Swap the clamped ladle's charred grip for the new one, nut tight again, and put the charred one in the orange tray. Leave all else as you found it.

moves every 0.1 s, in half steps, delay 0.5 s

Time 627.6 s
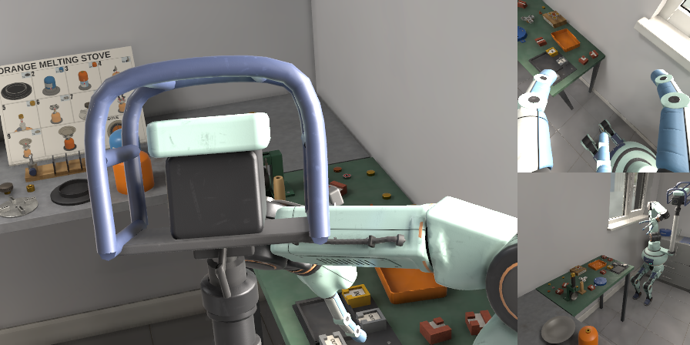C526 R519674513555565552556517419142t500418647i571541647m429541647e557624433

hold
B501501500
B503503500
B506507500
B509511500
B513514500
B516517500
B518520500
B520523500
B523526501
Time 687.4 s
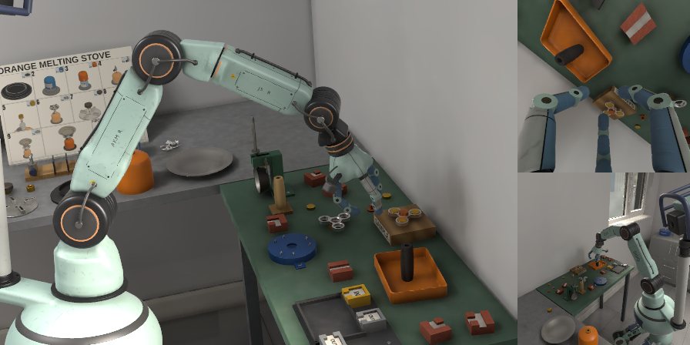C526 R534726669536593504460511591049t500467647i528516646m472516646e431633671

R440500587502500511500
R440504585500502517500
R440506587497502520500
R442506588496502524500
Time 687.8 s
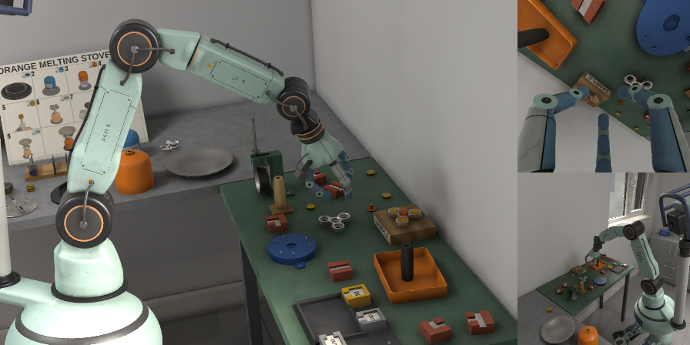C526 R521725686536593508461507592049t500467647i528516646m472516646e422630674

R442508588495502526500
R442508588493502527500
R446510583493502527500
R456512565495502521500
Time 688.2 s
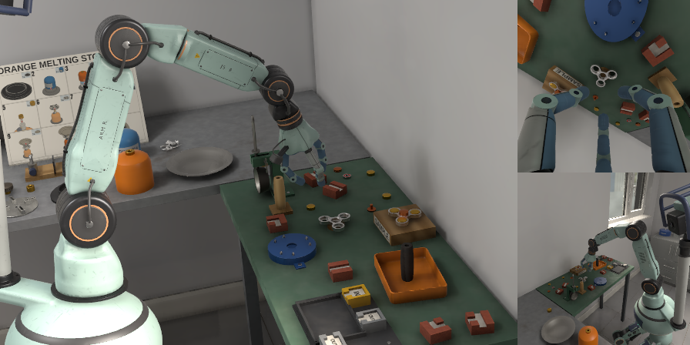C526 R506726707526596507462503592049t500467647i528516646m472516646e415628679

R473516541497502514500
R487514519499500508500
R495510507
hold
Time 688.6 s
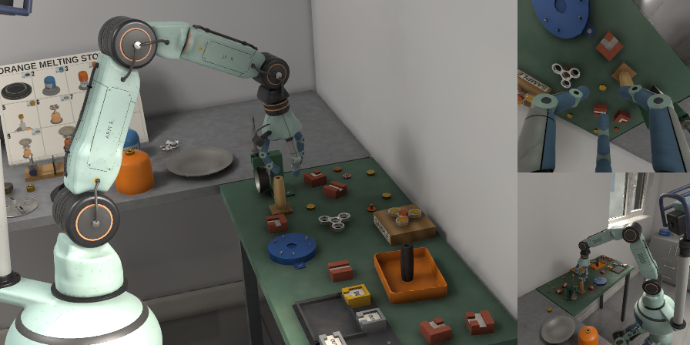C526 R494727724509600502463502593049t500467647i528516646m472516646e417630684

R501502498
hold
hold
hold
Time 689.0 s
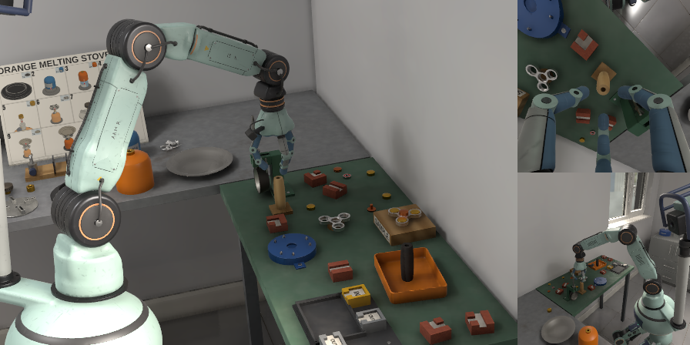C526 R488730732500600499464501593049t500467647i528516646m472516646e420634689

R498524495
R497548490t500504500i497499500m503499500
R499558491t500505498i493496498m507497498
R501556498t500503500i497499500m503499500
R500542500t500507498i492495497m508495497
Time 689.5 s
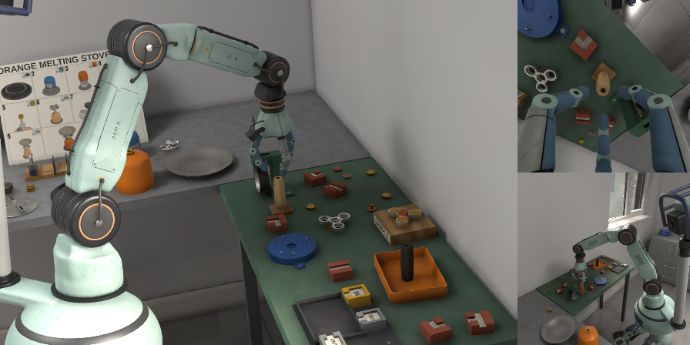C526 R488731731500600500464500593049t500467647i528516646m472516646e421634689

R500524500t500498501i501501501m498501501
R500510500t500505499i492495498m507496498
R500504500t500497501i504502502m497502502
hold
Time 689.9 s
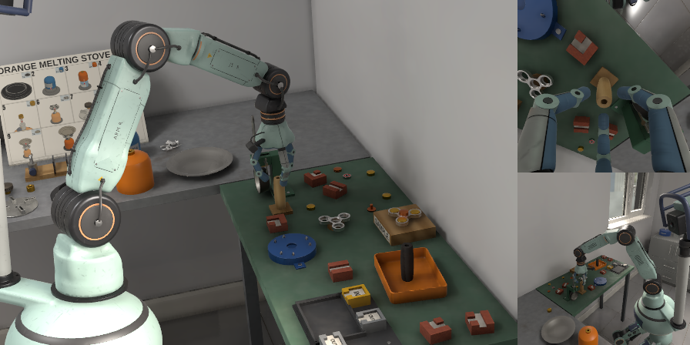C526 R488741730500600500464500593041t500471646i524514646m475514645e424636691

Rt500503501i498499502m502499502
Rt500510501i491495501m509495501
Rt500511500i489494500m510494500
Ri494497499m505497499
